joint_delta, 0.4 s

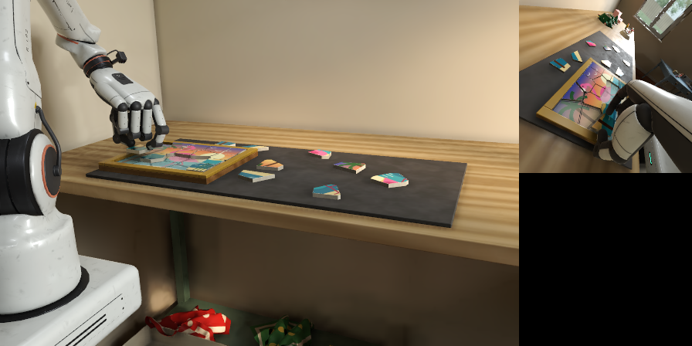R joints -30 16 102 -62 104 102, 516 124 37, 0 0 -100, -11 -99 0, 23, tips 24 35 155, 24 96 157, 9 64 89, -15 61 80, -32 59 73. Torso joints 358. Camera -385 -569 309, 88 38 -29, 39 -92 -3

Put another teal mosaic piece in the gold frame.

R500505507506486512485t500508497i501492497m500500500r500500500l501500500
